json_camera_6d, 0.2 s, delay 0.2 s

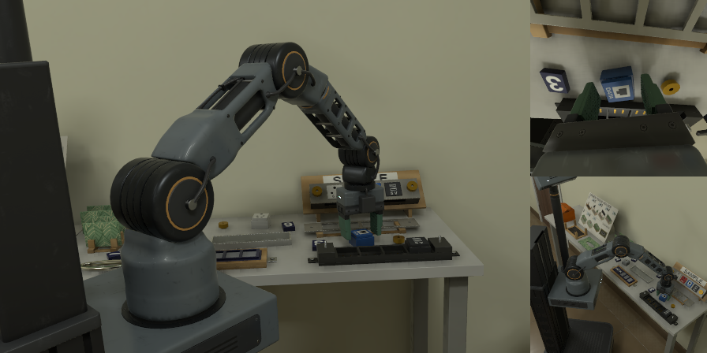R 221 125 1214, 7 97 23, 97 -12 23, 64. Base. Camera 458, -6 -97 -24
{"arm": {"position": [0.221, 0.125, 1.214], "rotation": [-0.247, -0.212, 0.946, 0.967, -0.121, 0.225], "gripper": 0.064}, "base": [0.000, 0.000, 0.000]}

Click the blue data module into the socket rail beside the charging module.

{"arm": {"position": [0.222, 0.131, 1.215], "rotation": [-0.247, -0.213, 0.945, 0.967, -0.123, 0.225], "gripper": 0.064}, "base": [0.000, 0.000, 0.000]}
